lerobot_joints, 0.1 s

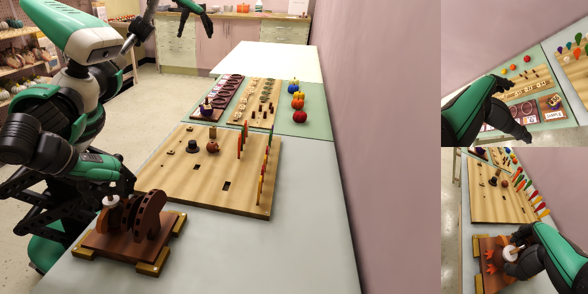R joints 143 113 -86 105 114 -96 -34, 374 -493 94, 1 5 -100, 81 58 4, 44, tips 15 17 124, 24 76 126, 6 77 125, -10 40 66, -22 39 60. L joints 155 47 -82 91 95 -103 45, 519 196 312, 0 0 -100, -100 0 0, 96, tips 15 12 123, 21 -106 124, 4 -106 125, -13 -107 122, -28 -104 102. Torso joints 86. Base. Camera 600 -956 502, 2 86 -52, 100 -1 2
{"right_j1.pos": 142.7, "right_j2.pos": 113.0, "right_j3.pos": -85.8, "right_j4.pos": 105.1, "right_j5.pos": 114.2, "right_j6.pos": -95.9, "right_j7.pos": -34.3, "right_grip.pos": 46, "right_thumb_x.pos": 14.9, "right_thumb_y.pos": 17.4, "right_thumb_z.pos": 124.2, "right_index_x.pos": 23.6, "right_index_y.pos": 76.3, "right_index_z.pos": 125.6, "right_middle_x.pos": 6.0, "right_middle_y.pos": 76.6, "right_middle_z.pos": 124.9, "right_ring_x.pos": -9.8, "right_ring_y.pos": 40.2, "right_ring_z.pos": 65.6, "right_little_x.pos": -21.5, "right_little_y.pos": 39.1, "right_little_z.pos": 59.6, "left_j1.pos": 155.4, "left_j2.pos": 47.2, "left_j3.pos": -82.0, "left_j4.pos": 91.1, "left_j5.pos": 95.5, "left_j6.pos": -103.4, "left_j7.pos": 45.0, "left_grip.pos": 100, "left_thumb_x.pos": 15.1, "left_thumb_y.pos": 12.0, "left_thumb_z.pos": 123.1, "left_index_x.pos": 21.1, "left_index_y.pos": -105.7, "left_index_z.pos": 124.2, "left_middle_x.pos": 4.0, "left_middle_y.pos": -106.2, "left_middle_z.pos": 125.3, "left_ring_x.pos": -12.5, "left_ring_y.pos": -106.9, "left_ring_z.pos": 121.5, "left_little_x.pos": -28.1, "left_little_y.pos": -104.4, "left_little_z.pos": 102.2, "t1.pos": 86.3, "forward.pos": 0.0, "left.pos": 0.0, "turn_left.pos": 0.0}

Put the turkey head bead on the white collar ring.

{"right_j1.pos": 142.8, "right_j2.pos": 110.5, "right_j3.pos": -82.9, "right_j4.pos": 103.1, "right_j5.pos": 114.8, "right_j6.pos": -98.3, "right_j7.pos": -32.7, "right_grip.pos": 46, "right_thumb_x.pos": 15.1, "right_thumb_y.pos": 17.2, "right_thumb_z.pos": 124.2, "right_index_x.pos": 23.6, "right_index_y.pos": 76.4, "right_index_z.pos": 125.6, "right_middle_x.pos": 6.0, "right_middle_y.pos": 76.7, "right_middle_z.pos": 124.8, "right_ring_x.pos": -9.8, "right_ring_y.pos": 40.3, "right_ring_z.pos": 65.5, "right_little_x.pos": -21.4, "right_little_y.pos": 39.1, "right_little_z.pos": 60.0, "left_j1.pos": 155.3, "left_j2.pos": 47.2, "left_j3.pos": -82.0, "left_j4.pos": 91.1, "left_j5.pos": 95.5, "left_j6.pos": -103.4, "left_j7.pos": 45.0, "left_grip.pos": 100, "left_thumb_x.pos": 15.1, "left_thumb_y.pos": 12.0, "left_thumb_z.pos": 123.1, "left_index_x.pos": 21.1, "left_index_y.pos": -105.7, "left_index_z.pos": 124.2, "left_middle_x.pos": 4.0, "left_middle_y.pos": -106.2, "left_middle_z.pos": 125.3, "left_ring_x.pos": -12.5, "left_ring_y.pos": -106.9, "left_ring_z.pos": 121.5, "left_little_x.pos": -28.1, "left_little_y.pos": -104.4, "left_little_z.pos": 102.2, "t1.pos": 86.3, "forward.pos": 0.0, "left.pos": 0.1, "turn_left.pos": 0.0}
